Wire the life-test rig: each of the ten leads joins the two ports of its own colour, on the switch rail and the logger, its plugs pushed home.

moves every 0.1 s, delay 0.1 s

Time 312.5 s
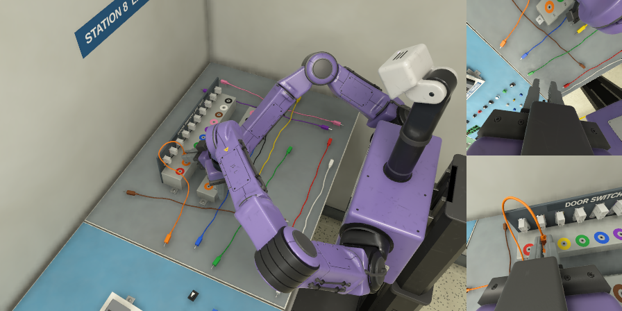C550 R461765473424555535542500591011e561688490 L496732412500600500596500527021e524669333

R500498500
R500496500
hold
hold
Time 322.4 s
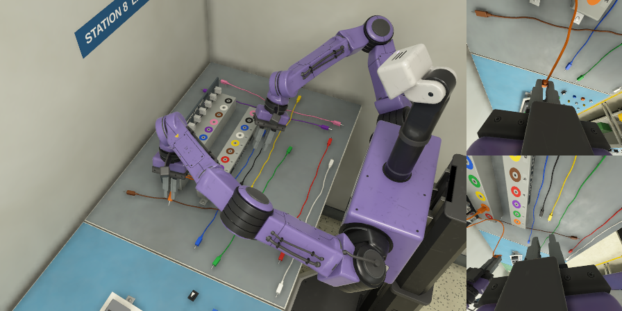C550 R520747467470589467595532500021e608685528 L456747423491596473596501472011e507688370

L520463529522500493500e501492485
L522469531522500493500e500495484
L525476533522499494500e500495484
L527486534522499494500e497500483
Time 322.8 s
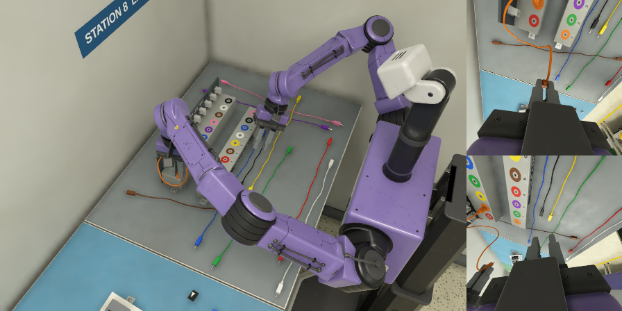C550 R520747467470589467595532500021e608685527 L464734435499600501596501473011e508684363

L528497533522499494500
L527509531522500493500
L525521527522500493500
L521532522522500493500
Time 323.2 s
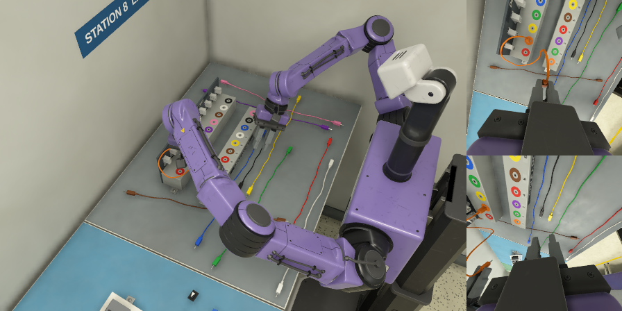C550 R521747467470589467595532500021e608685527 L472734445505597524597501474011e507685358

L518540517522499494500
L513546511522499494500
L510549506522499494500e488541466
L506548502520500494500e490543470
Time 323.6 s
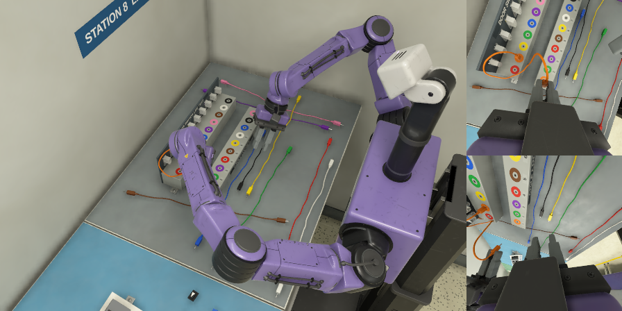C550 R520747467470589467595532500021e608685528 L478749451513585551597501475011e502696345

L503545500517500495500e492541477
L502535499512500497500e495531485
L501524499507500498500
L501512500504500499500
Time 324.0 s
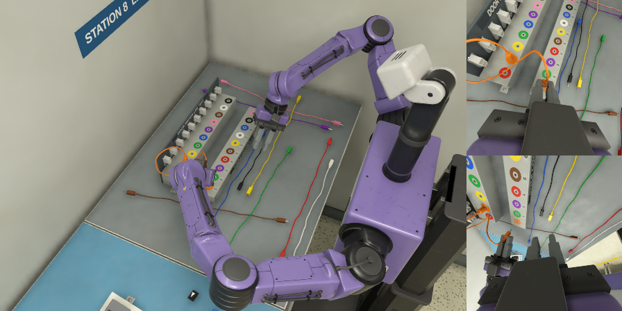C550 R520747466470589467595532500021e608685527 L479761451516576563597500475011e500707339

L501505500
hold
hold
hold
hold
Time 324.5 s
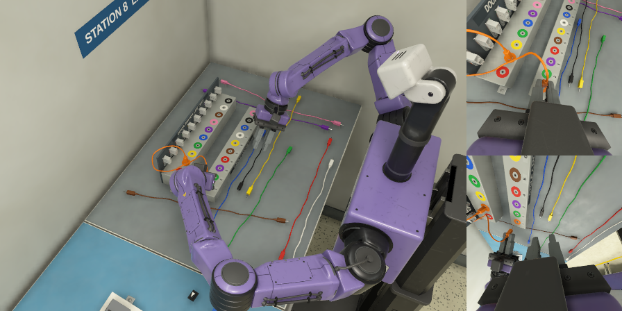C550 R520747467470589467595532500021e608685527 L480764451517574565597500475011e500709338

L500500500
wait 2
L501505500
L501511500
L501518500
L500521500
L500520500
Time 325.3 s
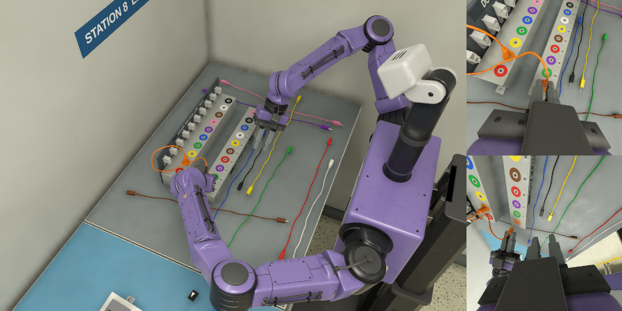C550 R520747467470589467595532500021e608685527 L480767451517574565597500475011e500711338

L500518500
L500517500
L501517500
L500519500
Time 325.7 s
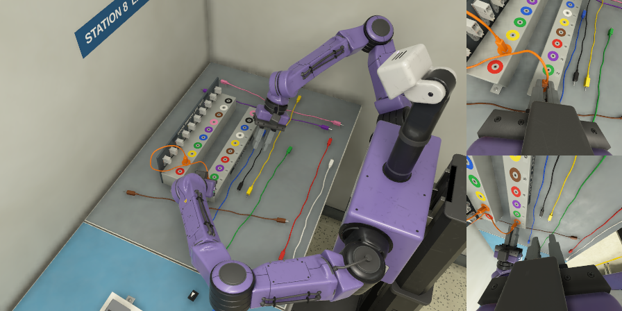C550 R521747466470589467595532500021e608685527 L480773451517574565597500475011e499714339

L500519500
L500519500498500500500
L500515500
L500510500
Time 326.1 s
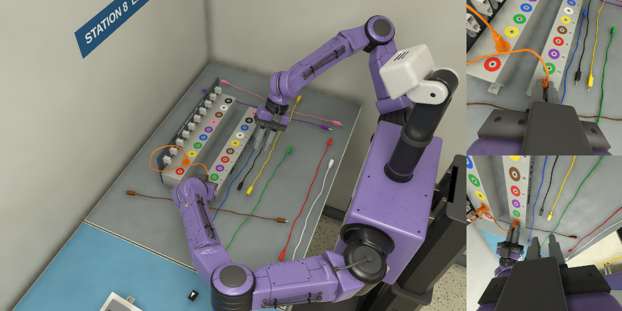C550 R521747466470589467595532500021e608685528 L480775451517572567597501475011e499715338

L500506500
L500502500
L500499500
L500498500
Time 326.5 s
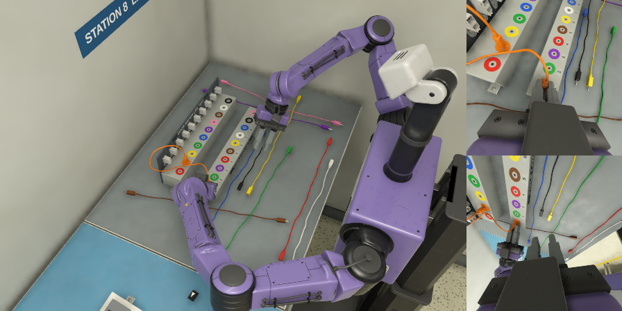C550 R521747466470589467595532500021e608685527 L480775451517573566597501475011e499714339

hold
hold
L500498500500500500510
hold
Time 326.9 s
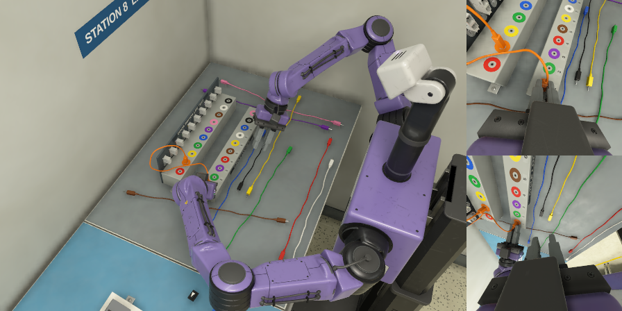C550 R520747467470589467595532500021e608685527 L480775451517574565597500475011e499713339

hold
hold
hold
hold
R498501500499501499500 L500495498
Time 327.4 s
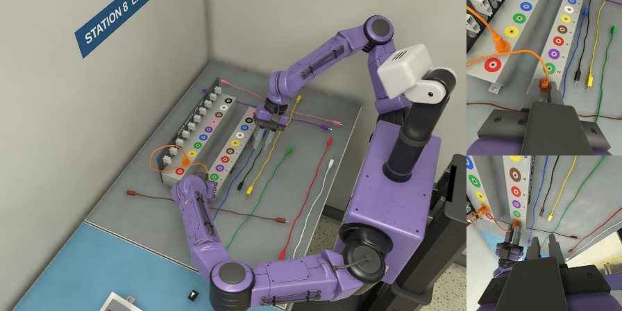C550 R520747467470589467595532500021e608685527 L480775451517574565597500475021e499713339

R494503499496502499500 L499487496499500500500
R489507499493504497500 L498474493497500501500e503489494
R484512498489506496500 L497463490495501502500
R481519497485509494500 L497453485491502504500
